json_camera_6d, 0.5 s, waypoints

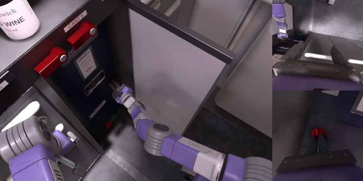R -127 -38 1160, -58 -59 56, -61 77 17, 11. L -192 191 577, 3 45 89, -61 72 -35, 94. Camera 1541, -3 -45 -89
{"right": {"position": [-0.127, -0.038, 1.160], "rotation": [0.531, 0.244, 0.811, -0.614, 0.770, 0.171], "gripper": 0.011}, "left": {"position": [-0.192, 0.191, 0.577], "rotation": [0.795, 0.531, -0.292, -0.605, 0.717, -0.345], "gripper": 0.094}}

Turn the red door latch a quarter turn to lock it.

{"right": {"position": [-0.128, -0.036, 1.161], "rotation": [0.744, -0.027, 0.668, -0.421, 0.757, 0.499], "gripper": 0.000}, "left": {"position": [-0.193, 0.191, 0.577], "rotation": [0.795, 0.531, -0.292, -0.605, 0.717, -0.345], "gripper": 0.094}}
